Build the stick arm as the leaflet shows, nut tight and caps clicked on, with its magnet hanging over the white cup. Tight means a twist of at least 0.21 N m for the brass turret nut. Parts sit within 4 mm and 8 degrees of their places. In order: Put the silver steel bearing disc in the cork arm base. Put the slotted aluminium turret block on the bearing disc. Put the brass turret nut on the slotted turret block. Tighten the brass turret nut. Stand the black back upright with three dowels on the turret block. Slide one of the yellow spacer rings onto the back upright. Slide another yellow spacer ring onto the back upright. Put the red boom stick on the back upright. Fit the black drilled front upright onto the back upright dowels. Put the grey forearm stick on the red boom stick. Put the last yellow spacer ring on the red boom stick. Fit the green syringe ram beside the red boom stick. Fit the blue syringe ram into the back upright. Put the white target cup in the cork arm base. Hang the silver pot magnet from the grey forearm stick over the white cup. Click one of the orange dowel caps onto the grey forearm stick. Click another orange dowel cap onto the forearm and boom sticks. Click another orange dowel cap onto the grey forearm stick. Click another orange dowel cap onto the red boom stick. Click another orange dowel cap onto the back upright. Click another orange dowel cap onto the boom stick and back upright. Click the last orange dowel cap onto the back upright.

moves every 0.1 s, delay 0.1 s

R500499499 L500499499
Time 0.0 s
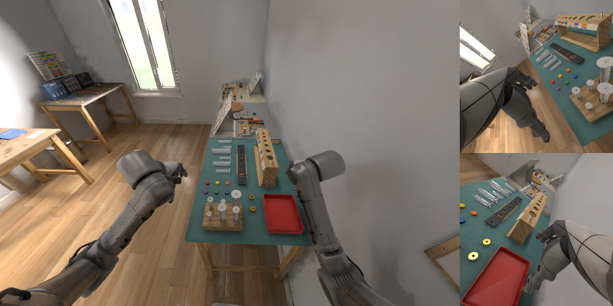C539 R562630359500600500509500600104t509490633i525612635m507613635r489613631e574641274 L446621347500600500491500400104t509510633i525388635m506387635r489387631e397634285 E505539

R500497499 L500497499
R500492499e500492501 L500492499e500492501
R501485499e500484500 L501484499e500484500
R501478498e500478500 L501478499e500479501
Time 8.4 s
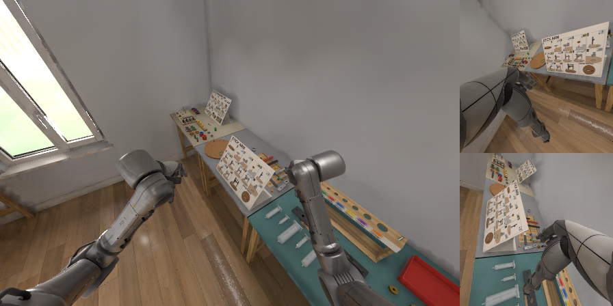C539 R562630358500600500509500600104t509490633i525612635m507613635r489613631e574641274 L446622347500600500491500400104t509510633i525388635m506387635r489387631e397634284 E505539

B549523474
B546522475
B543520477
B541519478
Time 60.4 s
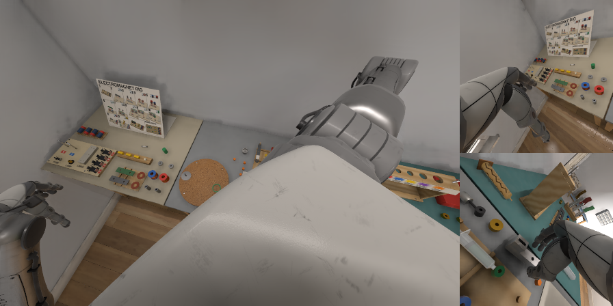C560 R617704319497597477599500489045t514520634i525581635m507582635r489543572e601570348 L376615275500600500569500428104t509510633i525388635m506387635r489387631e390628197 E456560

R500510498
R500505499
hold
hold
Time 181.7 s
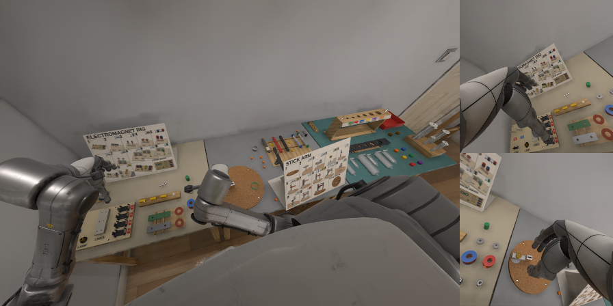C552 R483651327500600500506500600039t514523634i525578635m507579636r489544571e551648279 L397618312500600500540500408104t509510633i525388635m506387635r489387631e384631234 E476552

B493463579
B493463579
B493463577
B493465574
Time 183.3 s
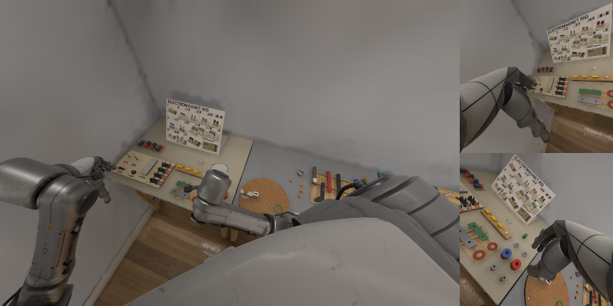C552 R483651327500600500506500600039t514523634i525578635m507579636r489544571e551648279 L397618312500600500540500409104t509510633i525388635m506387635r489387631e384631233 E476552

R507503500499492497500t500502500i500499500m500498499
R513508501499485495500t500505499m499497499
R521514502498482494500t500501500m500498500e534498496
R529518503498481495500t500503500i500499500m500498500e543496490
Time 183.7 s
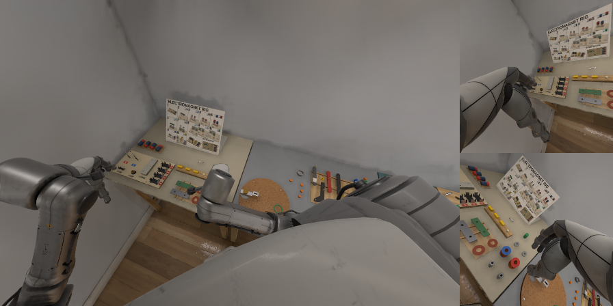C552 R486653328504600500495501600036t514525634i525577635m507577635r489544571e556648281 L397618312500600500540500409104t509510633i525388635m506387635r489387631e384631233 E476552

R536522503499481496500t500510498i500495499m500495499r500500498
R541525503500481497500t500501500i500500501m500499500r500500501
R544527504500481497500t499497501i500501501m500502501r500500501
R545528505499481497500
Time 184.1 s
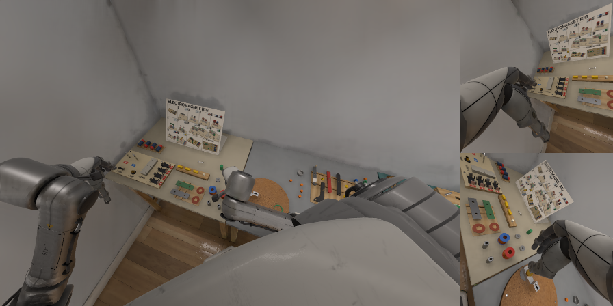C552 R500662329511599500467504594026t516531633i525574635m507573634r489544570e579644277 L397618312500600500540500408104t509510633i525388635m506387635r489387631e384631233 E476552

R545525505499481497500
R543520505499481497500t500499500e560459508
R540515506498481496500
R539512507498481496500
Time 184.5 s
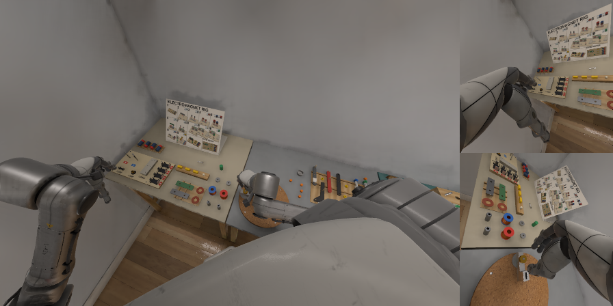C552 R518673331517599502442508581035t514525634i525576636m507576636r489544572e606629278 L397618312500600500540500408104t509510633i525388635m506387635r489387631e384631233 E476552

R537509507498482496500
R535507507498482496500
R534505507498481495500
R534503507498481495500
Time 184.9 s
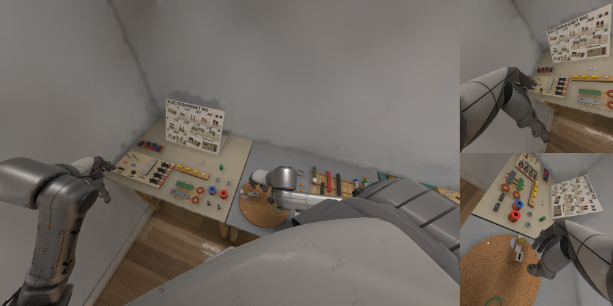C552 R534677335522597505423515562035t514525634i525576636m507576636r489544572e622610284 L397617312500600500540500409104t509510633i525388635m506387635r489387631e383631233 E476552

R533501507497482495500
R531500507497482495500
R531499508497482494500
R531499507497482494500
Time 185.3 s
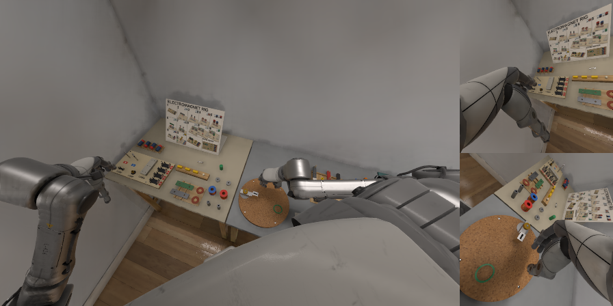C552 R550678338529595509409524534035t514525634i525576636m507576636r489544572e632586296 L397617312500600500540500409104t509510633i525388635m506387635r489387631e383630233 E476552

R530497507497482495500
R530496507497482495500
R530496508497482494500
R529495508496482494500
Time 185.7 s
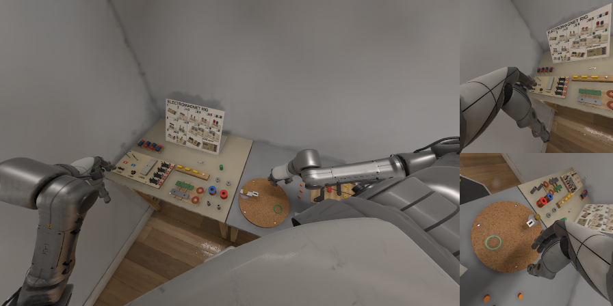C552 R562678341533593513406532511035t514525634i525576636m507576636r489544572e633572302 L397617312500600500540500409104t509510633i525388635m506387635r489387631e383630233 E476552

R528495507496482494500
R528495507496482494500
R527495506496481495500
R527495506496481495500
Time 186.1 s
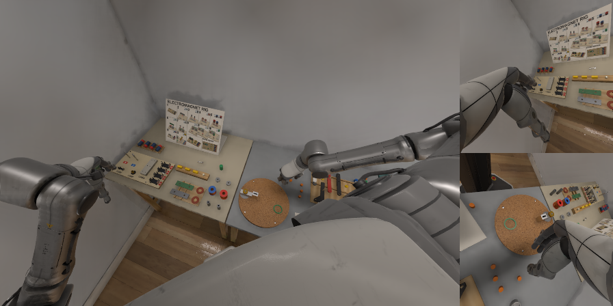C552 R576676346537591519411540480035t514525634i525576636m507576636r489544572e631557310 L397617312500600500540500409104t509510633i525388635m506387635r489387631e383630233 E476552

R527495506496482494500
R525496505496482494500
R525496504496481494500
R522497504496483495500
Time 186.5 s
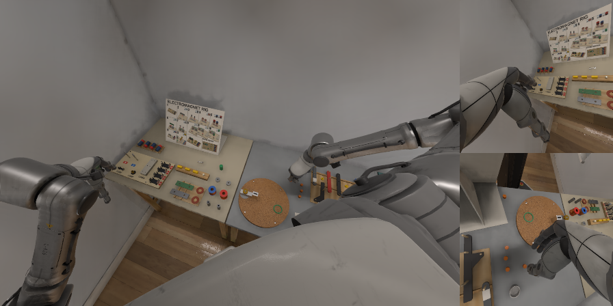C552 R587674349537590524421544457035t514525634i525576636m507576636r489544572e630553312 L397617312500600500540500409104t509510633i525388635m506387635r489387631e383630233 E476552

R514498502498489496500
hold
hold
hold
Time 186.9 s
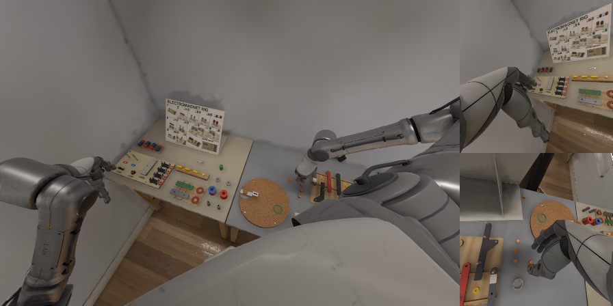C552 R593674350537589527432546443035t514525634i525576636m507576636r489544572e630552312 L397617312500600500540500409104t509510633i525388635m506387635r489387631e383630233 E476552

hold
R499499499
R498499499
hold
R499498498
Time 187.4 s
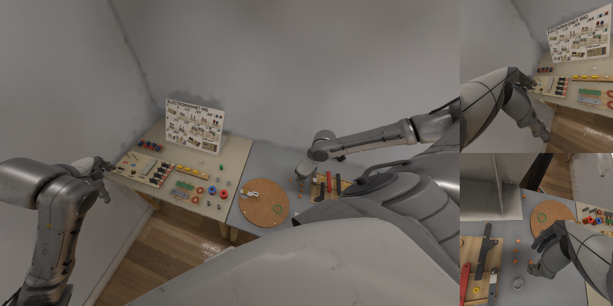C552 R593674350538589527432546443035t514525634i525576636m507576636r489544572e629552312 L397617312500600500540500409104t509510633i525388635m506387635r489387631e383630233 E476552

hold
hold
R509499500498493498500
R519498502497485496500
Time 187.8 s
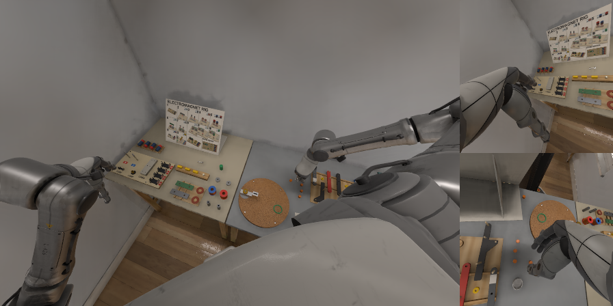C552 R593674350538589527432546443035t514525634i525576636m507576636r489544572e630552312 L397617312500600500540500409104t509510633i525388635m506387635r489387631e383630233 E476552

R522498503496481496500
R522499503496481495500
R521500502496482495500
R520500501496482495500
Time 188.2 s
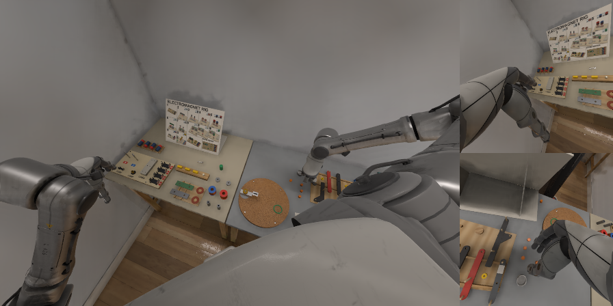C552 R601673352535588531451546426035t514525634i525576636m507576636r489544572e629551313 L397617312500600500540500409104t509510633i525388635m506387635r489387631e383630233 E476552

R519500500497481495500
R517500500497481495500
R517501499496482495500
R516502499496482496500
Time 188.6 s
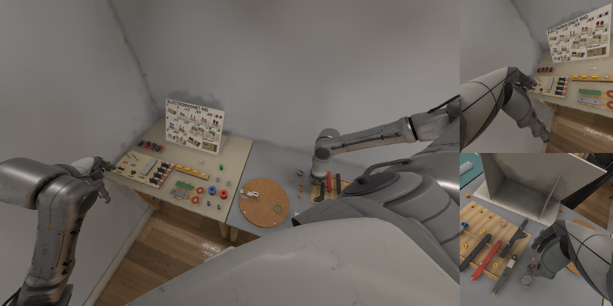C552 R610674352532588536477544413035t514525634i525576636m507576636r489544572e629552313 L397617312500600500540500409104t509510633i525388635m506387635r489387631e383630233 E476552

R515503498496482496500
R514504497496481496500
R512504496496481495500
R511504495496482495500
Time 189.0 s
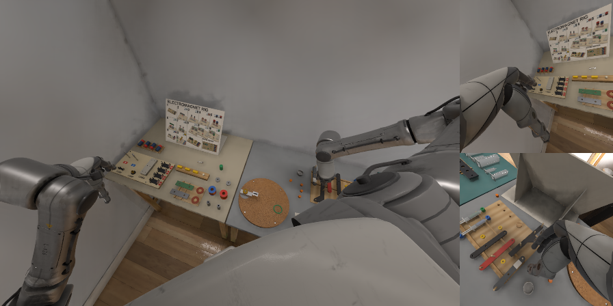C552 R616676352526589538504539408035t514525634i525576636m507576636r489544572e629554313 L397617312500600500540500409104t509510633i525388635m506387635r489387631e383630233 E476552

R510505495496482496500
R510506494496482496500
R509507494496481496500
R508508494495481497500
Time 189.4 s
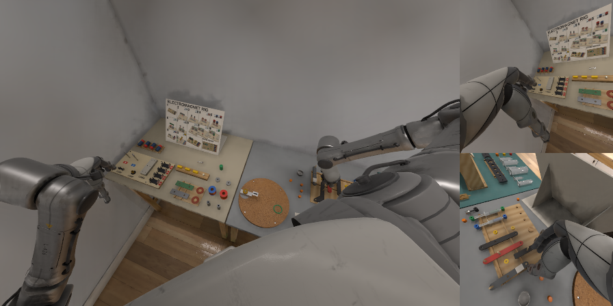C552 R621679350520590539535530411035t514525634i525576636m507576636r489544572e629557313 L397617312500600500540500409104t509510633i525388635m506387635r489387631e383630233 E476552

R507508493495482497500
R507507494496482496500
R507508493495482496500
R507509494495482496500
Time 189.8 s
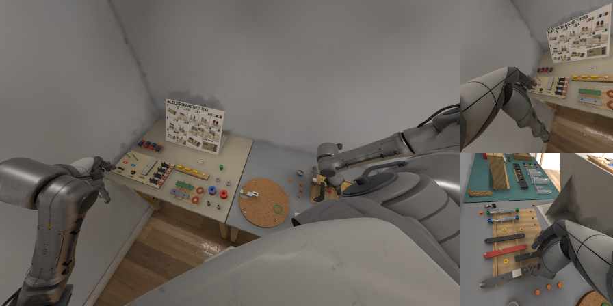C552 R624683348514592536560522423035t514525634i525576636m507576636r489544572e629560312 L397617312500600500540500409104t509510633i525388635m506387635r489387631e383630233 E476552

R507510494495482496500
R507509495495482496500
R506510495495482496500
R505512495494482496500
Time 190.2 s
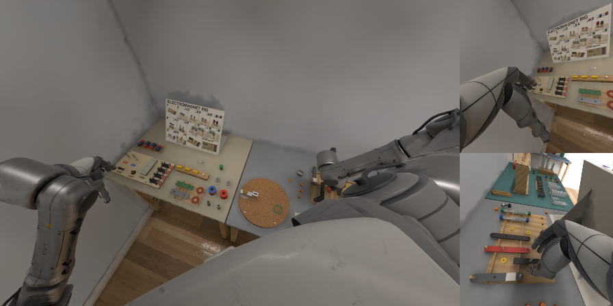C552 R627687346510594532577513438035t514525634i525576636m507576636r489544572e629563312 L397617312500600500540500409104t509510633i525388635m506387635r489387631e383630233 E476552

R505514495494482495500
R504516496494483496500
R501522497496488497500
R500524498498493498500
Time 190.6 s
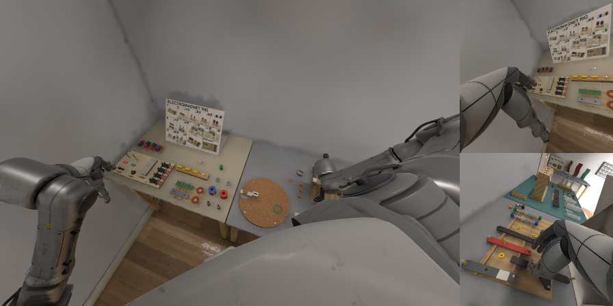C552 R629694345508596525592503460035t514525634i525576636m507576636r489544572e628569312 L397617312500600500540500409104t509510633i525388635m506387635r489387631e383630233 E476552

R500516498
hold
hold
hold
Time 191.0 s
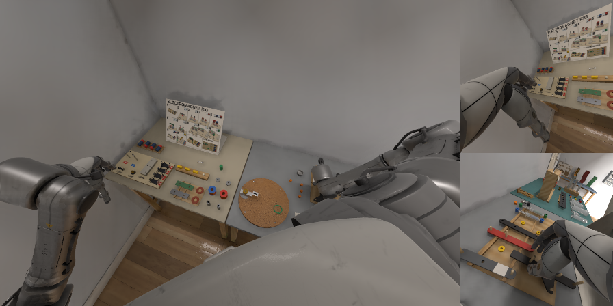C552 R629701344508597524594501466035t514525634i525576636m507576636r489544572e626575312 L397617312500600500540500409104t509510633i525388635m506387635r489387631e383630233 E476552

hold
hold
R500507499
R500515499500501499500
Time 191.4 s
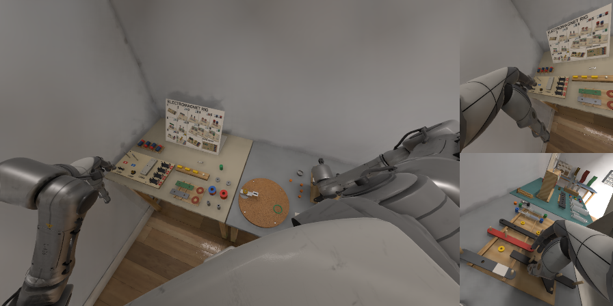C552 R630701345508597524594501466035t514525634i525576636m507576636r489544572e627575313 L397617312500600500540500409104t509510633i525388635m506387635r489387631e383630233 E476552

R500517498
R500515499500501500500
R500512499
R499509498
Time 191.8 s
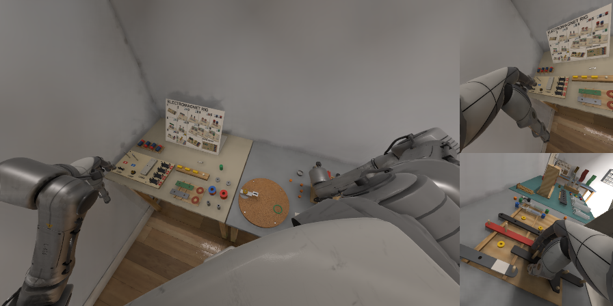C552 R630709344509597523593500464035t514525634i525576636m507576636r489544572e624582313 L397617312500600500540500409104t509510633i525388635m506387635r489387631e383630233 E476552

R499504498
Rm500501500
Rt500502500i500497500m499499500
Rt501505500i500494499m499496500
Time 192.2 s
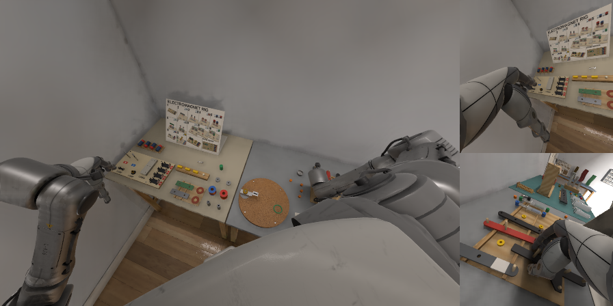C552 R630710345509597523593500464035t514525634i525576636m507576635r489544572e624584313 L397618312500600500540500409104t509510633i525388635m506387635r489387631e383631233 E476552

Rt501505500i500493500
Rt501505500i500494500m500496501
Rt501504500i500495500m500496501
Rt501504500i500494500m500496501
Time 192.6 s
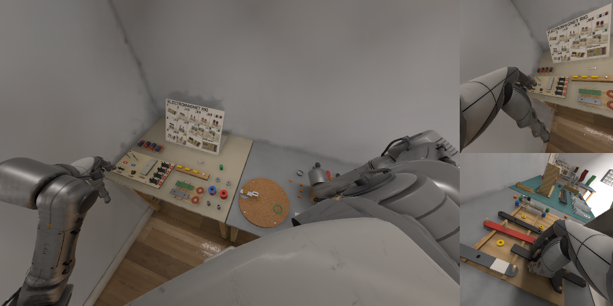C552 R630710344509597523593499464024t515531634i525569636m507573635r489544572e624584313 L397617312500600500540500409104t509510633i525388635m506387635r489387631e383630233 E476552

R498502499t501504500i500494500m500495500
Rt500499500i500499500m500495500
Rm500495500
Rm499495500
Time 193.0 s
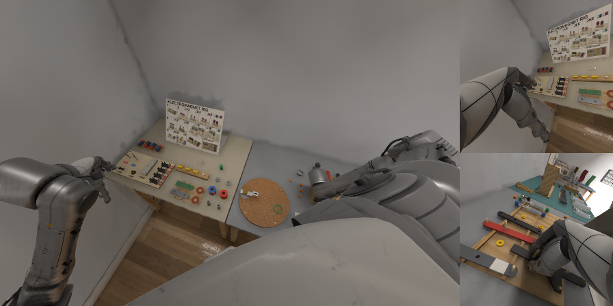C552 R630710344510597523593499464020t515532635i526566636m507569635r489544572e624584313 L397617312500600500540500409104t509510633i525388635m506387635r489387631e383631233 E476552

R498501500
R498498500m500495501
R498493499
R499487499t500502500i500498500m500500499
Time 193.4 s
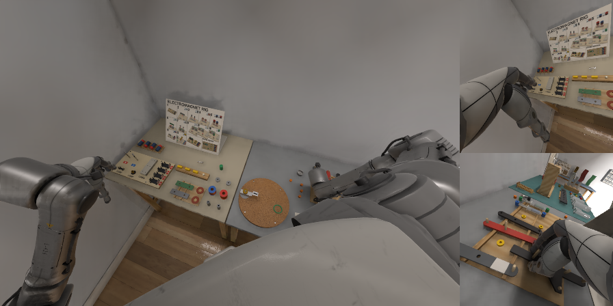C552 R630710344509597523593500464019t515531634i525566636m507565636r489544572e624583313 L397617312500600500540500409104t509510633i525388635m506387635r489387631e383630233 E476552

R499482499t501514497i499493498m499496497r500500498
R499479499t503525492i498488496m499491495r500500497
R499481499t504532488i498484494m499486494r500500497
R500488499t503530488r500500497
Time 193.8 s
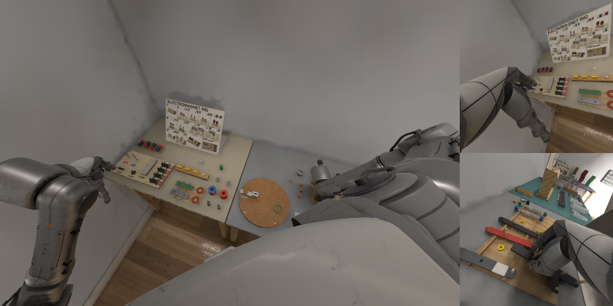C552 R630702344509597524593500464015t516534634i525565636m507565635r489544569e626578313 L397617312500600500540500409104t509510633i525388635m506387635r489387631e383630233 E476552

Rt503530488i497483493m499485493r500500497
Rt500511495i498492497m500495498r500500497
Rt500510496r500500497
Rt497486506i500504502m501508506r500500505
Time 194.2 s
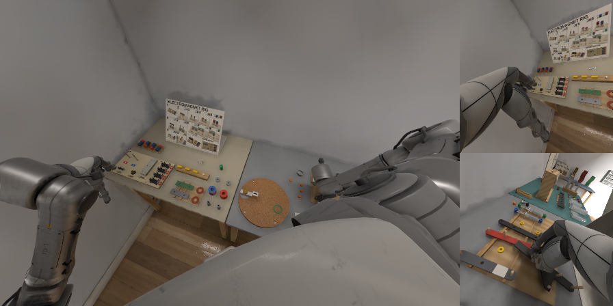C552 R630701344509597524593500464000t519551629i525558634m506553630r489544566e626575313 L397617312500600500540500409104t509510633i525388635m506387635r489387631e383630233 E476552

Rt498489505i500499501m501505505
Rt498493505i500498501m501502504
Rt500501502i500495500m500497501
Ri500495500
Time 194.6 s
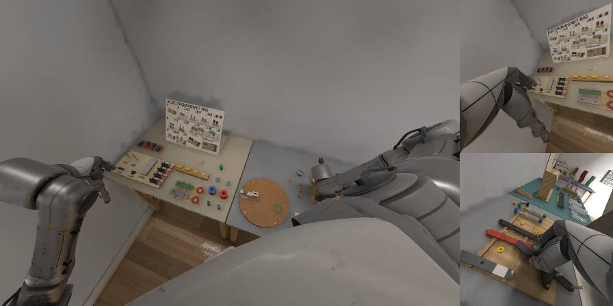C552 R630701344509597524593500464000t517542635i526558636m507556635r489544571e626575313 L397617312500600500540500409104t509510633i525388635m506387635r489387631e383630233 E476552

Rt501508497i499495498m500497498
Rt502519492i497489496m499491496r500500497
Rt503529486i496485493m499487493
Rt503529486i496484493m499487493r500500497
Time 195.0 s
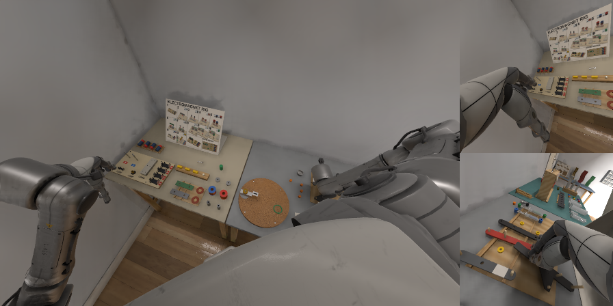C552 R630701344509597523593500464000t518547633i525556635m506552634r489544570e626575313 L397617312500600500540500409104t509510633i525388635m506387635r489387631e383630233 E476552

Rt503527487m500490494r500500497
Rt502524488i494484493m501497498r500500497
Rt500510494i493491496m500504502r500500499
Rt497487502i495506500m501520506r500500503
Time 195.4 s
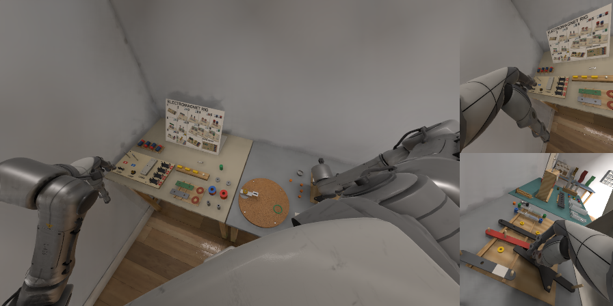C552 R630701344509597524593500464000t520557630i530555635m505542628r489544566e626575313 L397617312500600500540500409104t509510633i525388635m506387635r489387631e383630233 E476552

Rt495470504i497519501m501532507r500500505
Rt495472504i499517500m501523504r500500505
Rt496478503i499514500m501518502
Ri499506499
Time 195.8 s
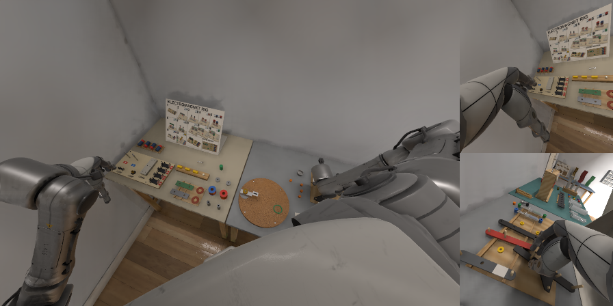C552 R630701344509597524593500464028t515528634i527574636m506572635r489544571e626575313 L397617312500600500540500409104t509510633i525388635m506387635r489387631e383630233 E476552

hold
hold
hold
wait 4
R501486500
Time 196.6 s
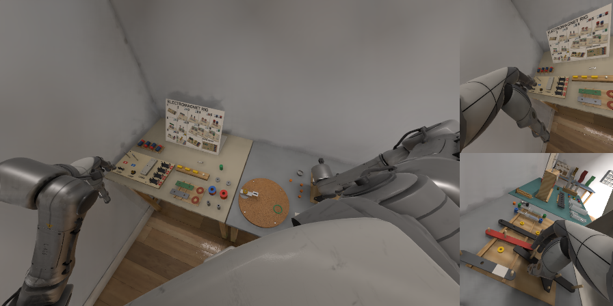C552 R630701344509597524593500464036t514525635i526576635m507577635r489544572e626575313 L397617312500600500540500409104t509510633i525388635m506387635r489387631e383630233 E476552

R505474502500499499500
R516471506499496499500
R526479509499494499500
R531497511501491500500
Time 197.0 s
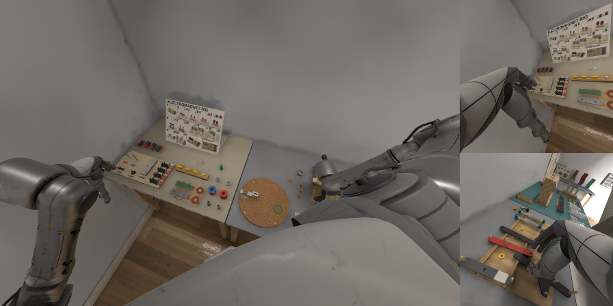C552 R633693346509597523594499467036t514524635i526576635m507577635r489544572e628568312 L397617312500600500540500409104t509510633i525388635m506387635r489387631e383630233 E476552

R528515510501490502500
R517523506501493501500
R505523501
R499514498
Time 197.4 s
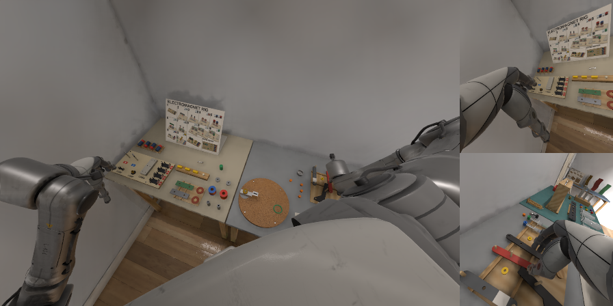C552 R644697351505597525598500478036t514525635i526576635m507577635r489544572e629569311 L397617312500600500540500408104t509510633i525388635m506387635r489387631e383630233 E476552

hold
R499499499
hold
hold
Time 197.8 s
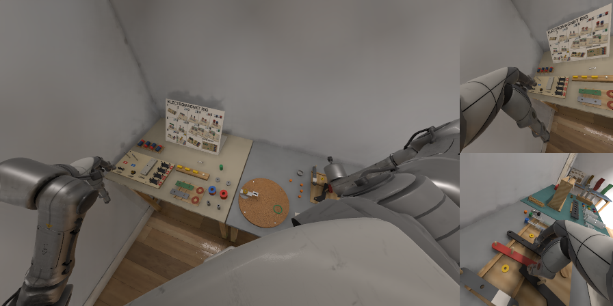C552 R644700350506597525598500478036t514525635i526576635m507577635r489544572e628573311 L397617312500600500540500409104t509510633i525388635m506387635r489387631e383630233 E476552

hold
hold
hold
R498487498500504500500
R496475498500507500500
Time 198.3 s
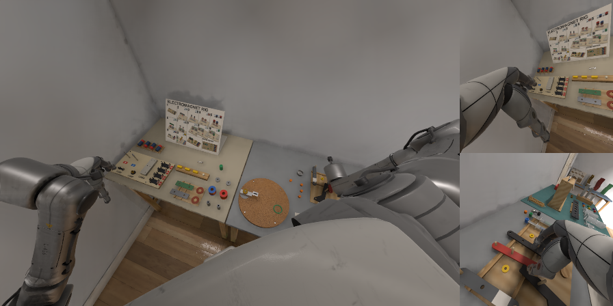C552 R644700350506597525597500478036t514525635i526576635m507577635r489544572e628571311 L397617312500600500540500409104t509510633i525388635m506387635r489387631e383630233 E476552

R489473497500511500500
R481481493500514500500
R477498488500515500500
R478515483500514501500
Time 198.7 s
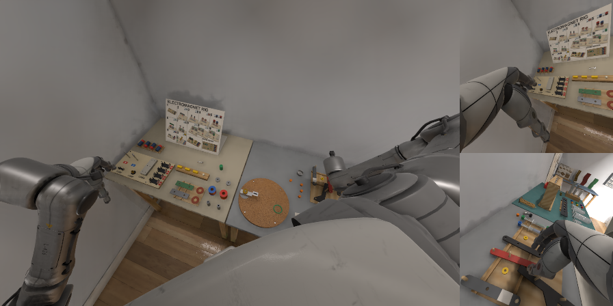C552 R638691349510597524592500461036t514525635i526576635m507577635r489544572e628566313 L397617312500600500540500409104t509510633i525388635m506387635r489387631e383630233 E476552

R483524485499510501500
R491522490499507500500
R496512495
hold
